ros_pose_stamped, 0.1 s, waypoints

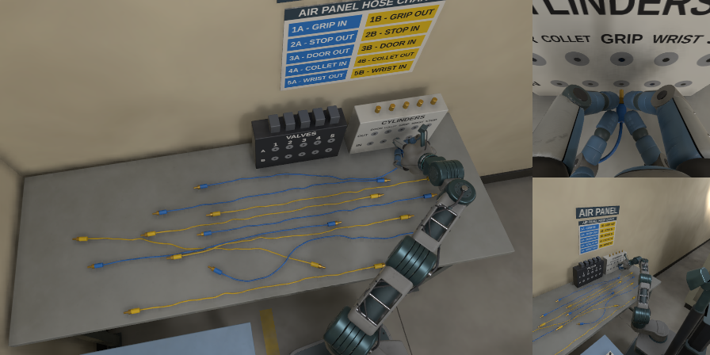R 680 -334 76, 72 -12 -68, -59 -62 -51, 16, tips 0 -17 157, 17 0 158, 0 18 158, -18 0 158. Base. Camera 176 332 1226, 43 -16 -89, -33 -94 1
pose: {position: {x: 0.6796, y: -0.3341, z: 0.0759}, orientation: {x: -0.818, y: 0.416, z: -0.378, w: 0.121}}
gripper: {position: 0.0160}
thumb: {thumb_x: 0.0000, thumb_y: -0.0168, thumb_z: 0.1572}
index: {index_x: 0.0173, index_y: 0.0000, index_z: 0.1578}
middle: {middle_x: 0.0000, middle_y: 0.0181, middle_z: 0.1579}
ring: {ring_x: -0.0180, ring_y: 0.0000, ring_z: 0.1580}
base: {forward: 0.0000, left: 0.0000, turn_left: 0.000}

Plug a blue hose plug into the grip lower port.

pose: {position: {x: 0.6870, y: -0.3364, z: 0.0732}, orientation: {x: -0.821, y: 0.409, z: -0.379, w: 0.128}}
gripper: {position: 0.0019}
index: {index_x: 0.0178, index_y: 0.0000, index_z: 0.1578}
middle: {middle_x: 0.0000, middle_y: 0.0012, middle_z: 0.1489}
ring: {ring_x: 0.0000, ring_y: 0.0000, ring_z: 0.1489}
